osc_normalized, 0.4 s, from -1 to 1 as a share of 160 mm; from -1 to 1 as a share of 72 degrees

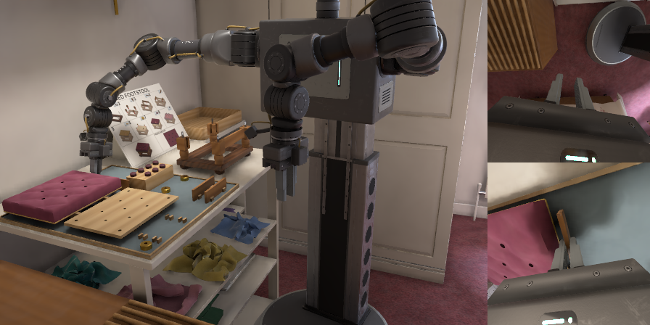R 375 -708 41, 25 4 -97, -95 -16 -26, 7. L 449 92 183, 0 0 -100, -99 11 0, 24. Base. Camera 1242 536 575, -77 -54 -33, -57 82 -3

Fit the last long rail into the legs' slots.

[0.004, 0.001, 0.210, 0.000, 0.000, 0.000, 1.00, 0.000, 0.000, 0.000, 0.000, 0.000, 0.000, 0.57, 0.000, 0.000, 0.000]
